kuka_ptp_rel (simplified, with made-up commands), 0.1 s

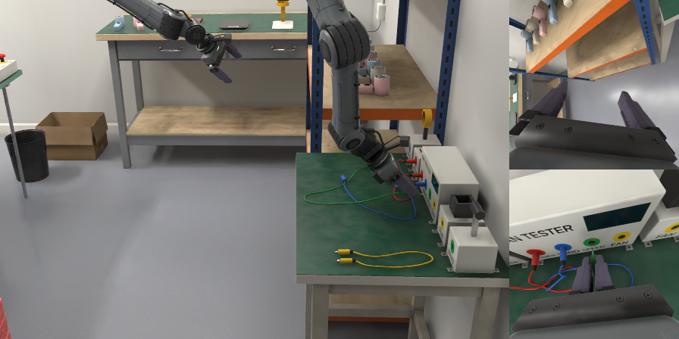R joints -8 49 -61 75 37 -37 -92, 288 -492 57, 54 -45 -71, -64 -77 0, 11. L joints -58 40 -24 131 35 -24 129, 212 269 258, 71 0 -71, -66 -35 -66, 94. Torso joints 708. Base. Camera -935 -1464 833, 53 74 -42, 81 -59 -2

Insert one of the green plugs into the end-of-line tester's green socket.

R: GRIP(0.0)
